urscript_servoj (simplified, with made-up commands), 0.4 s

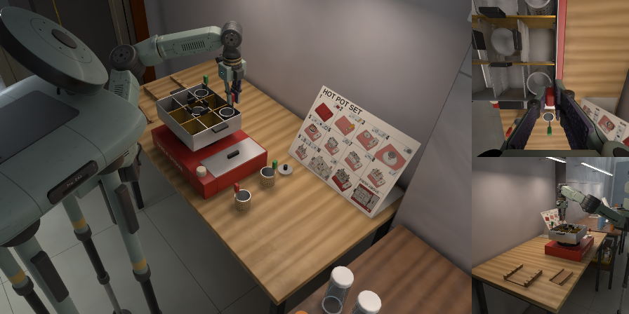R joints -41 115 74 94 63 103 -130, 697 -93 256, 0 0 -100, 95 -32 0, 13. Torso joints 609. Base. Camera -291 -768 1080, 61 41 -68, 56 -83 0
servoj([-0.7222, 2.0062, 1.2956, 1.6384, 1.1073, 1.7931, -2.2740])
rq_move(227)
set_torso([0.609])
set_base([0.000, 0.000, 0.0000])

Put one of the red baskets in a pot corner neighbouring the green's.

servoj([-0.7251, 1.9953, 1.3063, 1.6536, 1.1160, 1.7787, -2.2779])
rq_move(255)
